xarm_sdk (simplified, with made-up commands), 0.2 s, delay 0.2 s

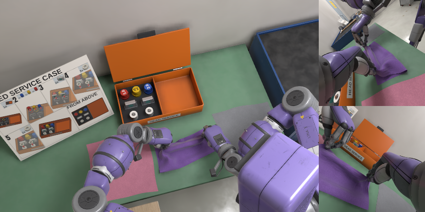R 416 -48 53, 43 1 -90, 90 4 43, 0, tips 14 39 125, 24 47 125, 6 48 126, -10 43 56. L 438 124 52, 0 -2 -100, 13 99 -2, 0, tips 15 -40 126, 21 -52 126, 3 -49 127, -13 -47 122. Base. Camera 69 255 1300, 39 -13 -91, -38 -93 -3
right.set_servo_cartesian([416.1, -48.4, 52.7, 154.4, 0.2, 92.2])
right.set_gripper_position(0)
right.move_thumb(14.3, 38.9, 124.8)
right.move_index(24.0, 47.5, 124.8)
right.move_middle(6.4, 48.2, 125.8)
right.move_ring(-9.9, 42.9, 55.6)
left.set_servo_cartesian([438.2, 123.5, 52.4, -179.0, 0.1, 172.3])
left.set_gripper_position(0)
left.move_thumb(14.6, -39.7, 126.2)
left.move_index(21.4, -52.2, 126.2)
left.move_middle(3.1, -49.0, 126.7)
left.move_ring(-12.6, -46.9, 121.8)
base.move(0.0, 0.0, 0.0)

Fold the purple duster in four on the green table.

right.set_servo_cartesian([420.5, -48.2, 31.9, 150.0, 0.1, 92.2])
right.move_thumb(16.6, 55.1, 119.0)
right.move_index(21.3, 40.4, 122.1)
right.move_middle(5.4, 40.5, 121.6)
right.move_ring(-9.9, 42.1, 56.2)
left.set_servo_cartesian([444.2, 125.0, 30.1, -179.0, 0.2, 172.3])
left.move_thumb(16.7, -60.9, 119.0)
left.move_index(19.9, -39.6, 121.9)
left.move_middle(4.2, -42.3, 123.4)
left.move_ring(-12.6, -47.4, 121.8)
base.move(0.1, -0.2, 0.0)
